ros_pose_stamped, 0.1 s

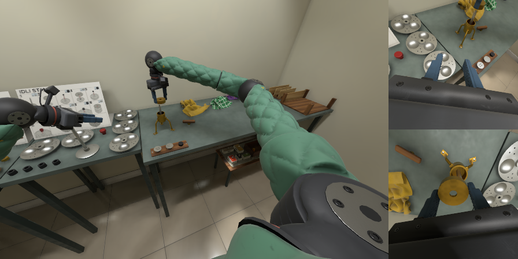R 862 -261 210, 0 0 -100, -24 97 0, 59. L 758 63 240, 43 -72 -54, -86 -52 0, 43. Camera 138 -47 538, 67 -42 -61, -53 -85 1
right_pose: {position: {x: 0.8624, y: -0.2612, z: 0.2095}, orientation: {x: -0.119, y: 0.993, z: 0.000, w: 0.002}}
right_gripper: {position: 0.0586}
left_pose: {position: {x: 0.7580, y: 0.0633, z: 0.2396}, orientation: {x: 0.766, y: -0.431, z: 0.416, w: 0.234}}
left_gripper: {position: 0.0431}

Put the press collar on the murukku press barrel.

right_pose: {position: {x: 0.8532, y: -0.2458, z: 0.1951}, orientation: {x: -0.118, y: 0.993, z: 0.000, w: 0.000}}
right_gripper: {position: 0.0494}
left_pose: {position: {x: 0.7576, y: 0.0635, z: 0.2399}, orientation: {x: 0.765, y: -0.432, z: 0.416, w: 0.234}}
